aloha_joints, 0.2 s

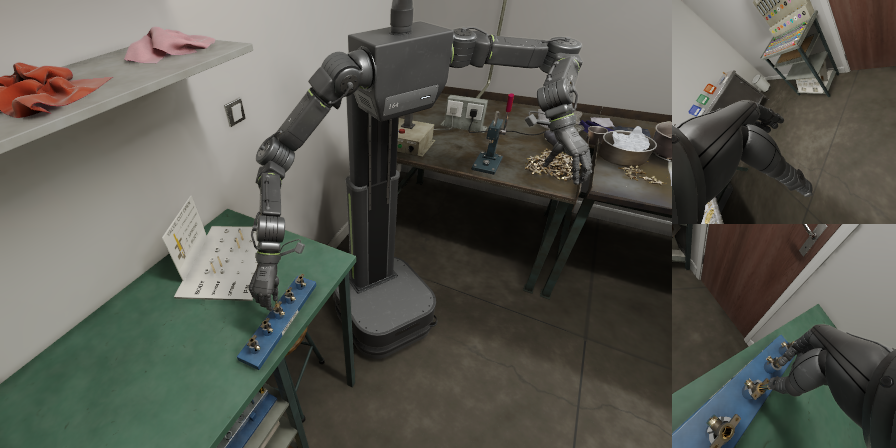R joints -15 45 19 83 31 -51 29, 389 -598 102, -1 1 -100, 76 -65 -1, 11, tips 12 22 105, 13 55 106, 6 36 62, -8 34 55, -18 33 50. L joints 80 60 -87 118 50 -69 64, 524 221 315, 0 0 -100, -100 0 0, 81, tips 13 10 103, 18 -89 104, 3 -90 105, -11 -90 102, -24 -88 86. Torso joints 930. Base. Camera 1047 -675 880, -71 30 -64, 44 90 -6
[1.394, 1.054, -1.519, 2.053, 0.873, -1.198, 1.125, 1.00, 0.013, 0.010, 0.103, 0.018, -0.089, 0.104, 0.003, -0.090, 0.105, -0.011, -0.090, 0.102, -0.024, -0.088, 0.086, -0.267, 0.790, 0.333, 1.448, 0.540, -0.882, 0.498, 0.14, 0.012, 0.022, 0.105, 0.013, 0.055, 0.106, 0.006, 0.036, 0.062, -0.008, 0.034, 0.055, -0.018, 0.033, 0.050, 0.930, 0.000, 0.000, 0.000]

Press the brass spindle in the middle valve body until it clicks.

[1.395, 1.059, -1.518, 2.059, 0.873, -1.198, 1.126, 1.00, 0.013, 0.010, 0.103, 0.018, -0.089, 0.104, 0.003, -0.090, 0.105, -0.011, -0.090, 0.102, -0.024, -0.088, 0.086, -0.290, 0.793, 0.355, 1.483, 0.541, -0.897, 0.507, 0.18, 0.011, 0.019, 0.106, 0.013, 0.055, 0.105, 0.005, 0.036, 0.061, -0.008, 0.034, 0.055, -0.018, 0.033, 0.050, 0.930, 0.000, 0.000, 0.000]
